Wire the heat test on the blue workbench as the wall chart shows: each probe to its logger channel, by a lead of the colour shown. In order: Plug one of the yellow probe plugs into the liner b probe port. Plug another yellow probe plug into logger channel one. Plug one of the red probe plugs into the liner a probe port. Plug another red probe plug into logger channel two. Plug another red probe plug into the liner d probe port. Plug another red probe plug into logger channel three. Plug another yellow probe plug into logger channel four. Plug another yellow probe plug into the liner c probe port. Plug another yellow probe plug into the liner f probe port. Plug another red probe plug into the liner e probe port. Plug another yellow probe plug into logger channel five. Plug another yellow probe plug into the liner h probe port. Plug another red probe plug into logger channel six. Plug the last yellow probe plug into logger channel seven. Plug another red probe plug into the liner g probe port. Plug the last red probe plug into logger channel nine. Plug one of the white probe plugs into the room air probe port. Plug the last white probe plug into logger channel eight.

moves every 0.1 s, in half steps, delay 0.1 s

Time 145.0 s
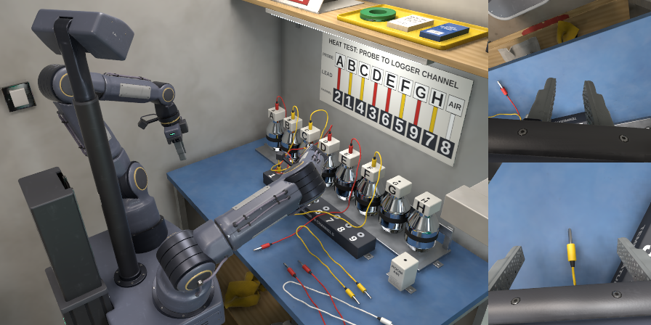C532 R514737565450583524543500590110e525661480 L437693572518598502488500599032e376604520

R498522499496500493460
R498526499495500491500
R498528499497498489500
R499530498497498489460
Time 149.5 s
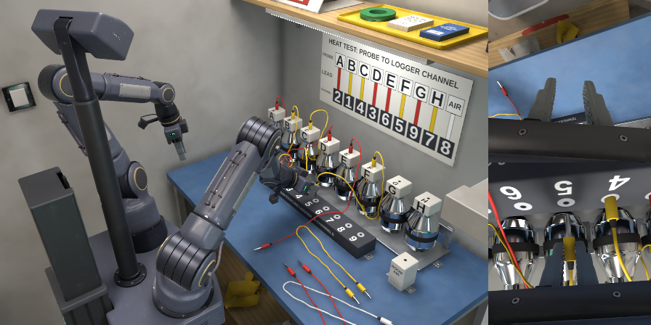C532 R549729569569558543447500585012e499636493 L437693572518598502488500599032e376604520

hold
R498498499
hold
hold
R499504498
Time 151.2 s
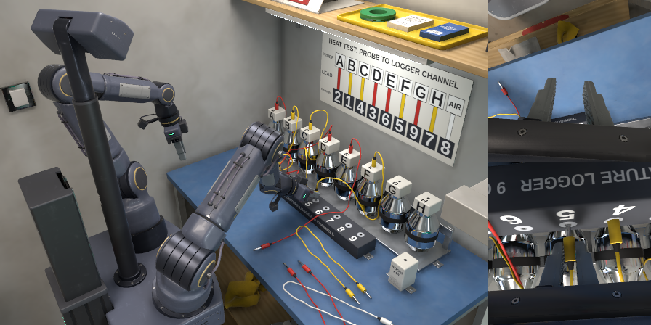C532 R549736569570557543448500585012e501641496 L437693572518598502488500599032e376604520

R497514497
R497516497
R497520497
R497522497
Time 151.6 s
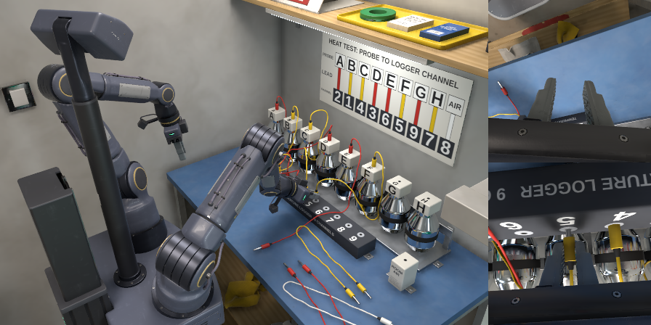C532 R549737569570556543448500585012e502642496 L437693572518598502488500599032e376604521

R499524496
R497520497
R497520497
R497522497
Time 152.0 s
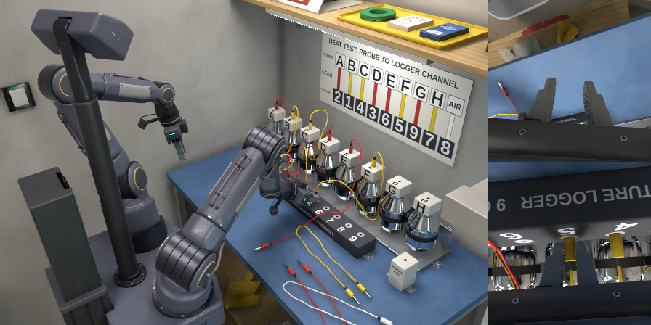C532 R549740569570557543448500585012e502644497 L437693572518598502488500599032e376604521

R497526497
hold
R497528497
hold
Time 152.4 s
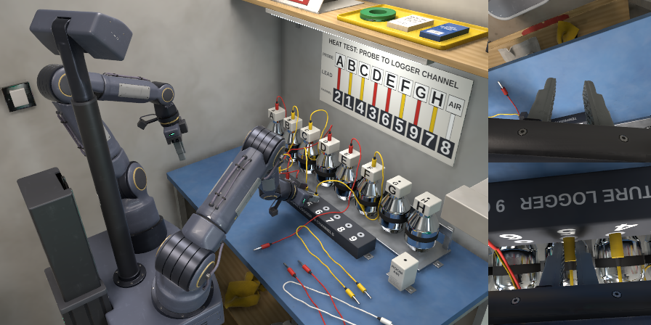C532 R549740569571555544448500585012e503645498 L437693572518598502488500599032e376604521

hold
R499514496497500505512
R497500497501500502500
R489492493500500500500
R479480486
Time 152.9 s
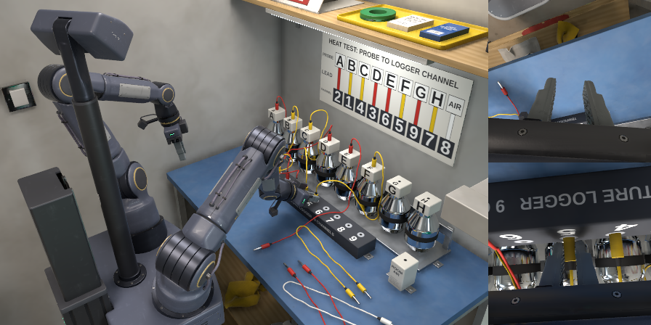C532 R549740569571555544448500585012e502644497 L437693572518598502488501599032e376604521

R461462476e479458486
R453454468499500502500e475448478
R457458461496500507500e478446469
R468466456492500515500e485446458
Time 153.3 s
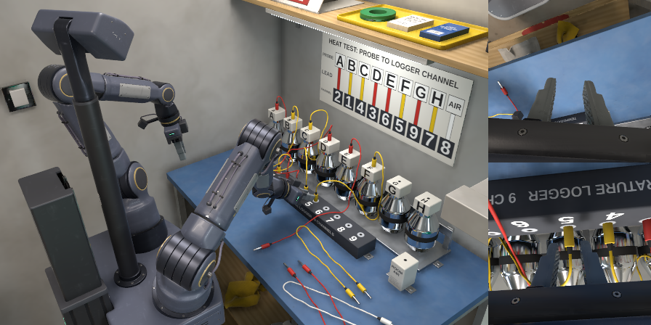C532 R542734565571555544448500585024e499637494 L437693572518598502488500599032e376604520

R489480449483502526500e495452449
R507492448476502537503e508462443
R519498446475500541500e531478436
R520500450477500541500e549498435
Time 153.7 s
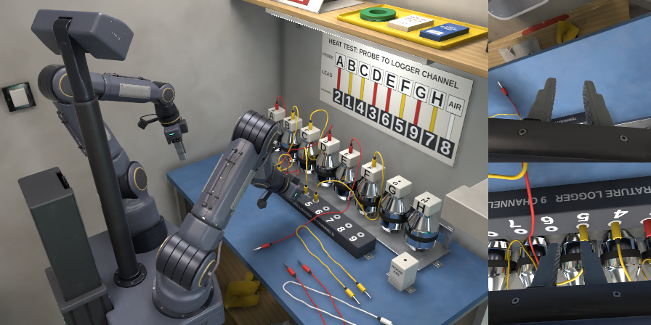C532 R539729554560572536449501586024e498627484 L437693572518598502488501599032e376604521

R522502447475500543500e564516435
R519504446472500546500e569532437
R519504444472500546500e568544448
R519506444473498548503e560550465
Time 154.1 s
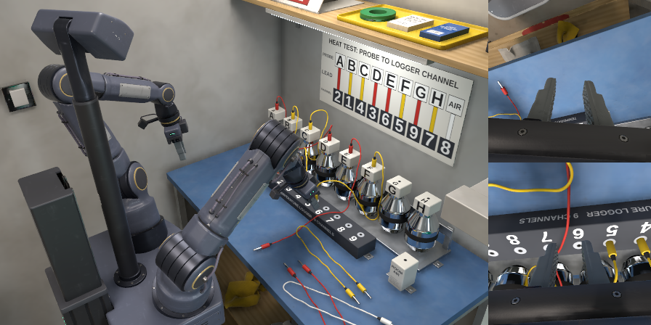C532 R544729544535591521449500586027e510629470 L437693572518598502488500599032e376604520

R520504444473498548500e551552482
R519504444472500546500e543556497
R519504444472500544500e538562509
R519504444472498544500
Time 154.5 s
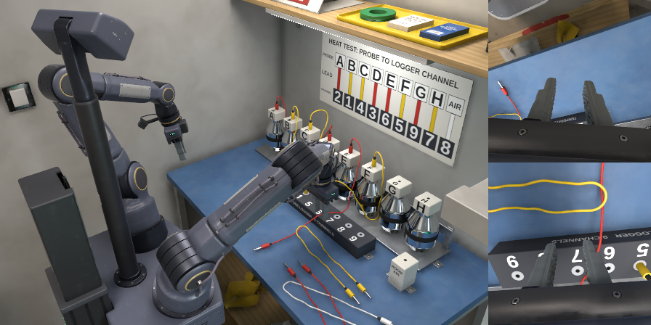C532 R548730532501600501449500586030e521639465 L437693572518598502488500599032e376604520

R519504444474496544500
R520504442476492539500
R521504439481478527500
R520502442488464514500
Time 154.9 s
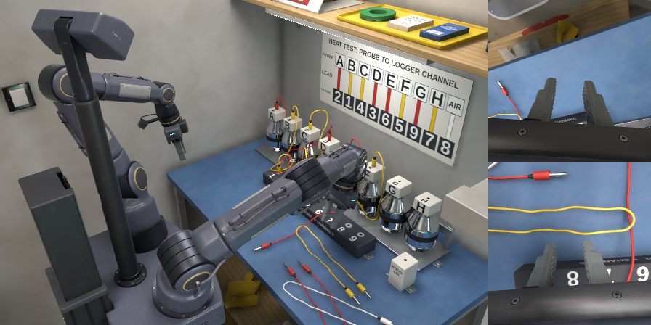C532 R553731521471594482446499584030e527653469 L437693572518598502488500599032e376604520

R520502442493454504500
R521502439496450501500
R521502439498448501500
R521504439498446501500
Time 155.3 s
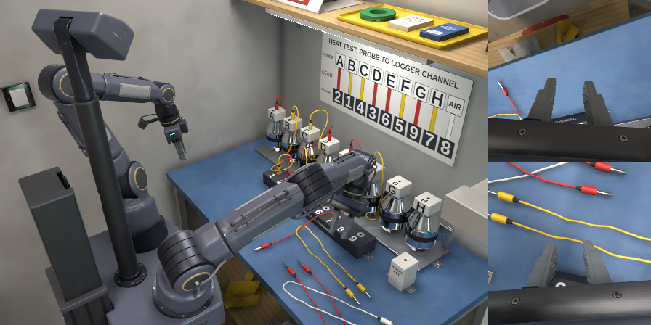C532 R557732508472590467423499564030e528655468 L437693572518598502488500599032e376604520

R520502442498446499500e500480466
R522502441498446499500
R522502441500446500500
R522502441500446500500
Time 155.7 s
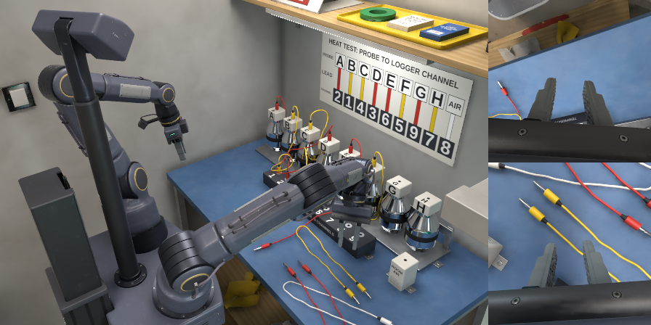C532 R562733496488590458404500528030e528650461 L437693572518598502488500599032e376604520

R520502444500448500500
R520502442498448499500
R518510449496452499500
R514520458493456498500
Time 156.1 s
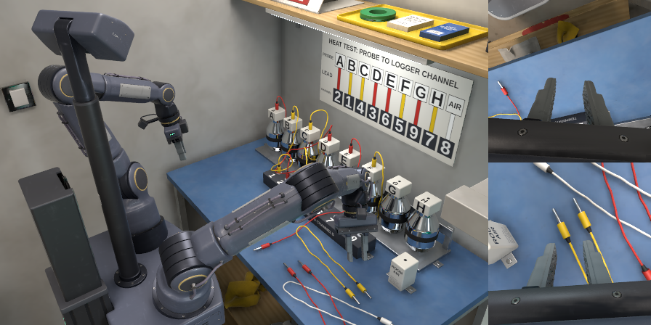C532 R567734483505590456401500489030e526644451 L437693572518598502488500599032e376604520

R508536472489466497500
R504546486486474494500e513522515
R499542498488484493500e513526521
R498530501490490495500
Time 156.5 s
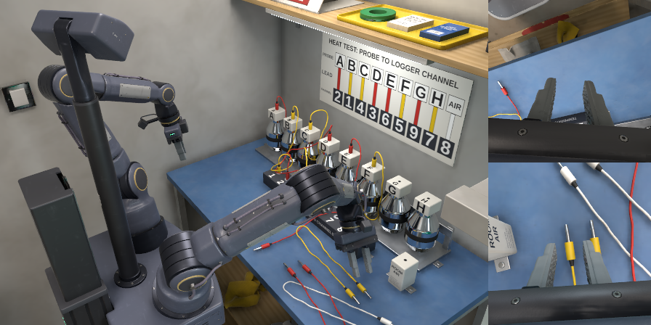C532 R569741477519586452407500463030e527645450 L437693572518598502488500599032e376604520

R498516499
hold
hold
hold
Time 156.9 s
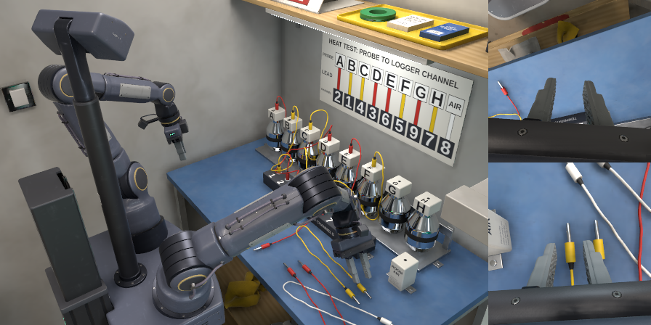C532 R569746477523583449409500459030e528647453 L437693572518598502488500599032e376604520

R498510501500500500497
R498524501500502500494
R498532501
R501532502
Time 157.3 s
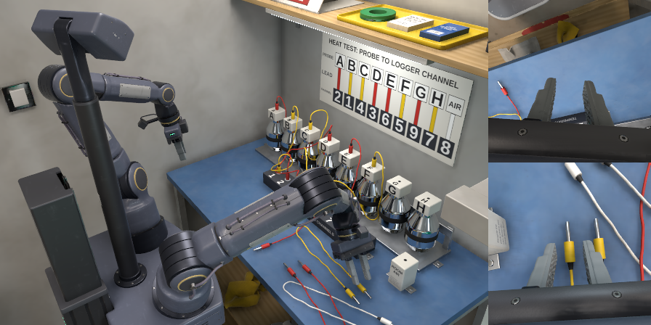C532 R569748477523583449409500459030e529649454 L437693572518598502488500599032e376604520

R500526500
R500516500
R498508499
hold
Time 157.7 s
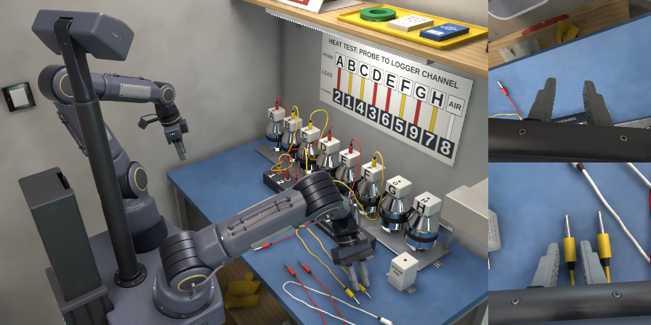C532 R570754477522583449409500459024e530652455 L437693572518598502488500599032e376604520

hold
R500498500500500500475
hold
hold
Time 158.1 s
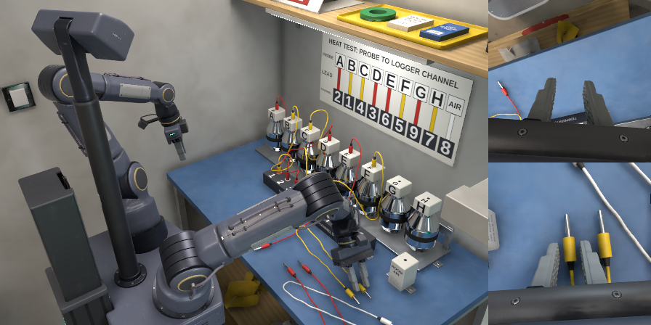C532 R570754477522583449409500459024e530653455 L437693572518598502488500599032e376604520

R498498499
hold
hold
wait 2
R498486499504502501500
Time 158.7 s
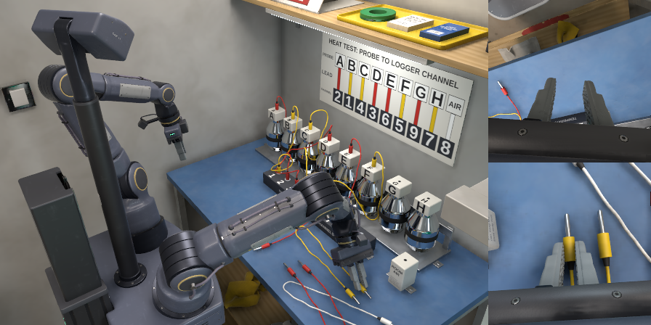C532 R570754477522583449409500459013e530653455 L437693572518598502488500599032e376604520

R498470499507506504500
R500448500514512506500
R502430501521516506500
R509420508526520509500e486464448
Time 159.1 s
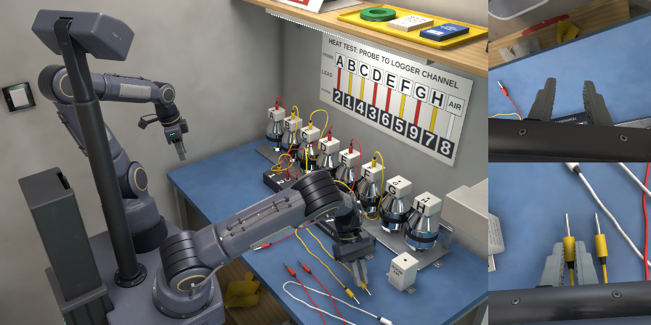C532 R570748477518586453407500464013e529649451 L437693572518598502488500599032e376604520

R519412515530524510500e489474449
R530408524536528510500
R538408530540528509500
R542408533544530506500
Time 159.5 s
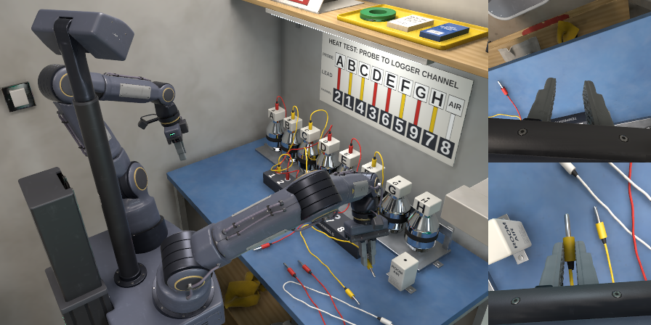C532 R574730480506596471402500480013e526642441 L437693572518598502488500599032e376604520

R542408535545530503500
R542406535544530499500
R544408535543532497500
R543416533543532495500
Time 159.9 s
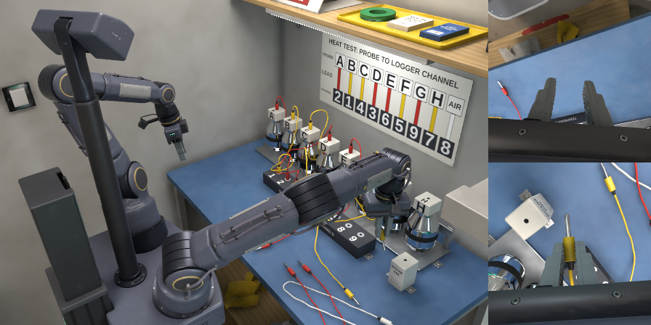C532 R583710488500600503400500502013e524640436 L438693572518598502488500599032e376604520

R544424535542530493500
R544440535541530492500
R546454534542530487500
R548462535543532485500e498506467
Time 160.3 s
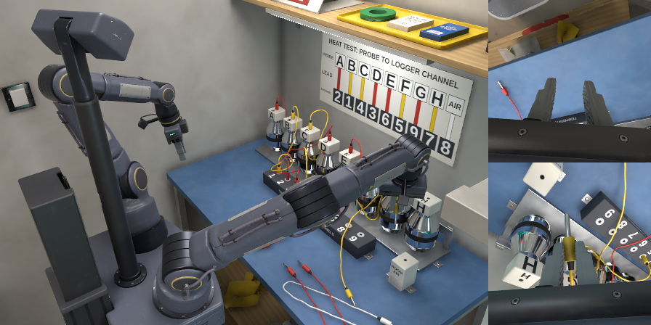C532 R593695495508594532403500525013e523639432 L437693572518598502488500599032e376604520

R548466534541532483500
R550466535540532481500
R548466535537530478500
R548474535533528477500
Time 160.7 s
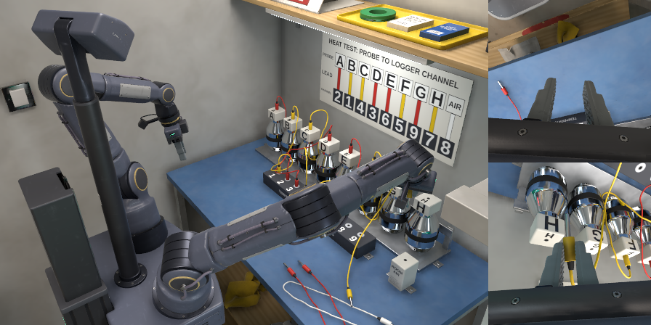C532 R604687503529579554412500547013e523639426 L438693572518598502488500599032e376604520

R550486535529524479500
R553504536520518483500
R550520535514512490500
R540528530508506493500
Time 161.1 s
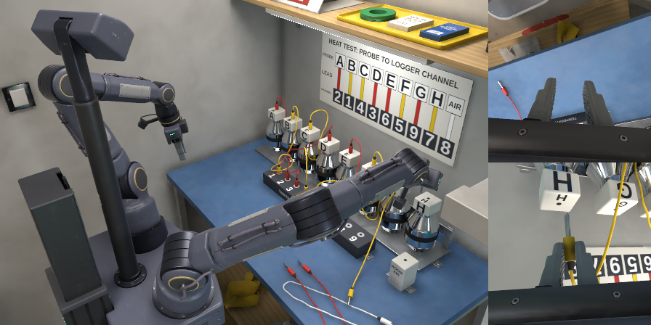C532 R615684510549561562421500562013e524642427 L437693572518598502488500599032e376604520

R529530520505504494500
R514522510
R503512503
hold
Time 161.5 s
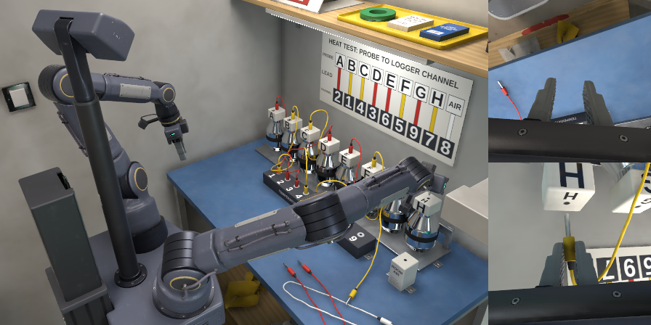C532 R622690515553557563424500565013e528648431 L438693572518598502488500599032e376604520

hold
hold
hold
hold
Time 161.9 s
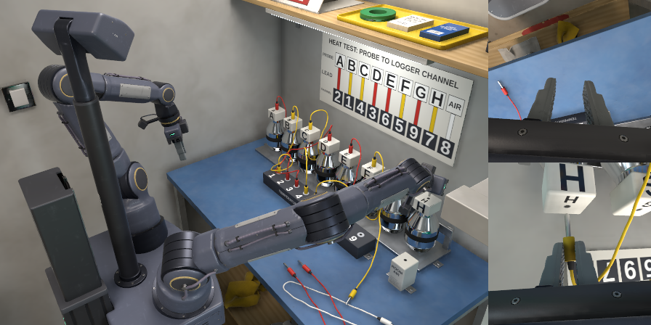C532 R622691515553557563424500564013e529648431 L437693572518598502488500599032e376604520

R496498501
hold
R496496501
hold
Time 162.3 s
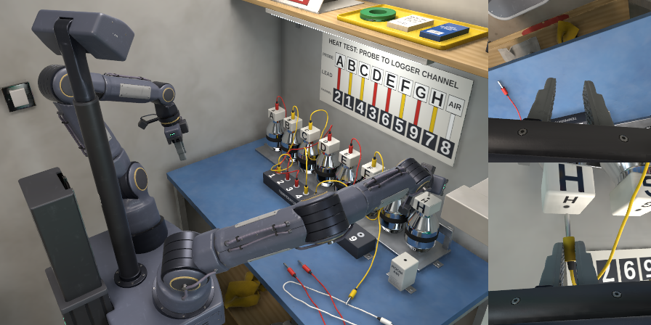C532 R622691515553557563424500564013e529648431 L438693572518598502488500599032e376604520

hold
R498500499
R498504499
R498508501
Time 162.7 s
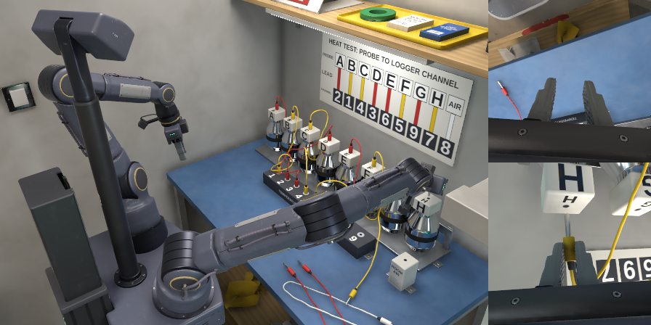C532 R622691515553557563424500564013e529648431 L438693572518598502488500599032e376604520

R498510501
R498508499
R498508499
R498508499
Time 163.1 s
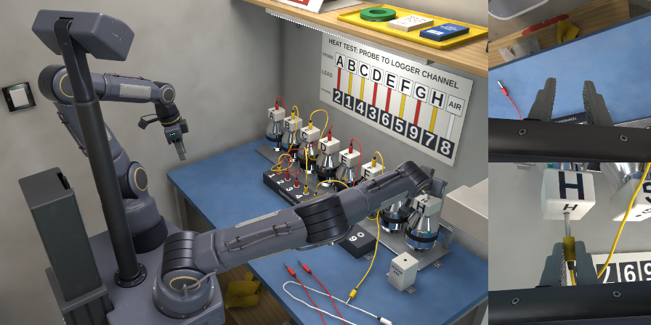C532 R622693515553557563424500564013e529649431 L438693572518598502488500599032e376604520

R498510501
R496514499
R496516499
R495518497
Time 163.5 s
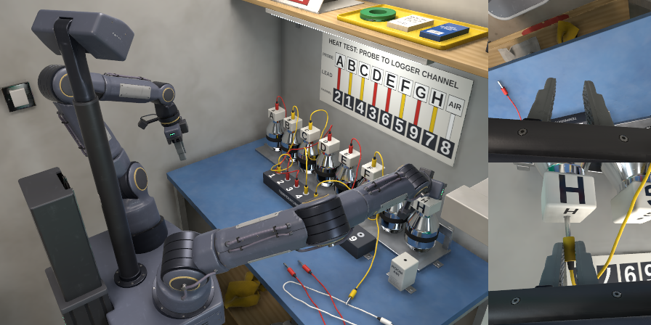C532 R622695515554556563424500565013e529650431 L437693572518598502488500599032e376604520

R495510497
R495514497
R496518499
R496520499
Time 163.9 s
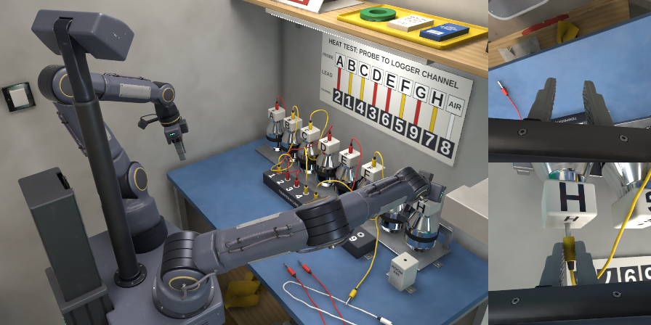C532 R622697515554556563424501565013e530650431 L437693572518598502488500599032e376604520

R496514499
R495518497
R495524497
R495528497
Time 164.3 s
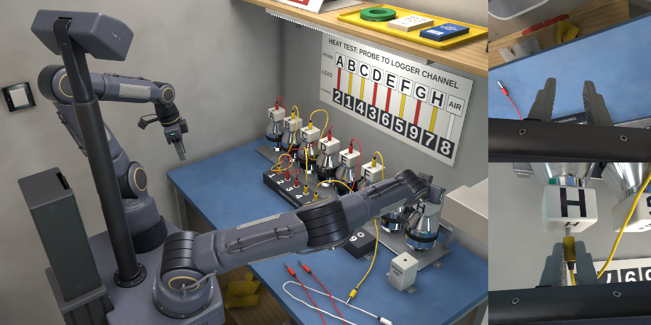C532 R622698515554555563424501565013e530651430 L437693572518598502488500599032e376604520

R495532497
R496538499
R496542499
R496546499
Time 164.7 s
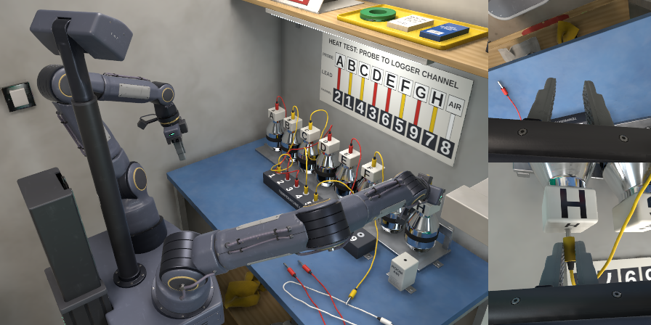C532 R622699515555554564424501565013e530652430 L437693572518598502488500599032e376604521

hold
hold
hold
R496512499499500502512 L510506493500500508500
R496500499500500500500 L521512485499500517500
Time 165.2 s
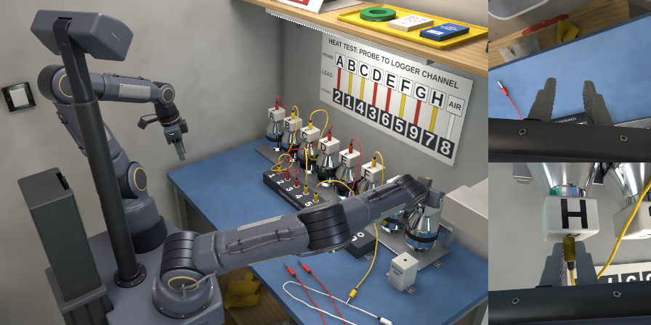C532 R622701515555554564424501565013e531653430 L437693572518598502488500599032e376604521

R491492492 L534522475497500526500
R485484486 L540528467495500533500
R477474478 L543528464495500533500
R473468473 L542526466495500531500e556548692
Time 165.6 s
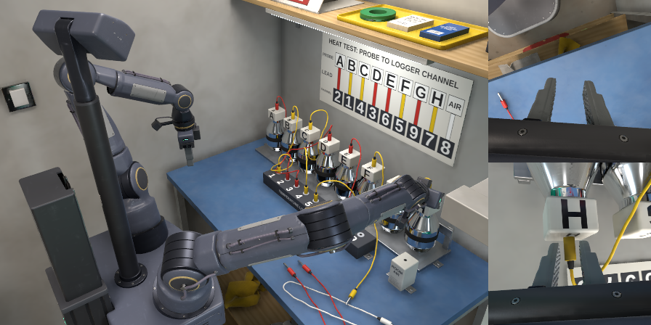C532 R622701514555554564424501565022e529651428 L443697568503600501488500599032e381604539

R470466469 L544528468497500530500e588558664
R459466462499500502500 L550532464496500535500e626560625
R442468455495498506500 L556536458496498541500e659564590
R422474449490498507500 L561542452495498545500e676574561
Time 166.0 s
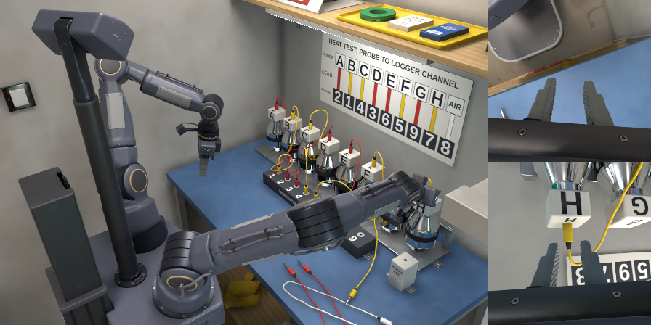C532 R615693507555555563424500565025e524643421 L455704560475597497488500599032e398615573

R398486445485496513500 L565546447495498545500e678586534
R383496446480496517503 L567546446495496537500e657588508
R377502446477494520500e422438476 L572548442496492526500e633580489
R373504447477494520500e419442481 L578552441498486515500e612574476
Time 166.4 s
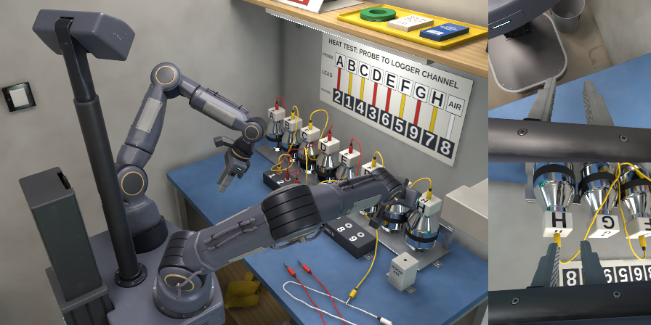C532 R595690496549565558423501564025e509628413 L469713549446584493486500599032e435632581

R373504447477494520500e413444489 L579554438500482506500e592566472
R371502447477496520500e408444499 L581554438498480501500
R370504445477496520500 L584556439498478499500
R375504446476494518500 L577554443499480498500
